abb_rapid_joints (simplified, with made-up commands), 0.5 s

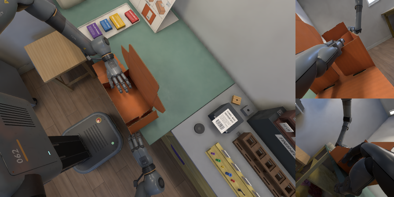R joints -3 69 -55 93 -7 60 26, 339 -196 800, 21 70 -68, 2 69 72, 55, tips 16 12 124, 27 82 125, 6 85 125, -16 82 121. L joints 64 60 -121 89 19 48 37, 425 117 791, -14 -48 -86, -5 88 -48, 28, tips 57 -103 74, 33 -142 96, 6 -153 102, -22 -144 97. Torso joints 681. Base. Camera 377 -180 1595, 18 16 -97, 82 -56 6
T_ROB_R: MoveAbsJ [-2.7,69.4,-54.8,93.1,-7.4,59.8,25.8], v10, fine, tool0;
T_ROB_R: g_MoveTo 54.7;
T_ROB_R: Set_thumb [16.4,11.9,123.9];
T_ROB_R: Set_index [26.7,81.6,124.6];
T_ROB_R: Set_middle [5.6,84.6,124.7];
T_ROB_R: Set_ring [-15.7,81.9,120.7];
T_ROB_L: MoveAbsJ [64.0,60.3,-120.9,89.3,19.0,48.1,36.8], v10, fine, tool0;
T_ROB_L: g_MoveTo 27.6;
T_ROB_L: Set_thumb [57.0,-103.3,73.8];
T_ROB_L: Set_index [33.3,-142.3,96.2];
T_ROB_L: Set_middle [5.6,-152.5,101.7];
T_ROB_L: Set_ring [-21.9,-144.1,96.9];
Set_torso [680.9];
Set_base [0.0,0.0,0.0];

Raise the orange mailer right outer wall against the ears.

T_ROB_R: MoveAbsJ [-0.5,70.1,-55.6,94.5,-8.2,59.3,29.6], v40, fine, tool0;
T_ROB_R: g_MoveTo 57.1;
T_ROB_R: Set_thumb [16.5,11.5,123.9];
T_ROB_R: Set_index [26.6,82.1,124.6];
T_ROB_R: Set_middle [5.6,87.3,124.6];
T_ROB_R: Set_ring [-15.6,82.4,120.7];
T_ROB_L: MoveAbsJ [62.4,59.1,-120.8,87.6,19.4,47.8,35.4], v20, fine, tool0;
T_ROB_L: g_MoveTo 26.7;
T_ROB_L: Set_thumb [53.0,-104.3,74.8];
T_ROB_L: Set_middle [5.6,-153.1,101.3];
T_ROB_L: Set_ring [-21.0,-144.1,97.1];
Set_torso [679.9];
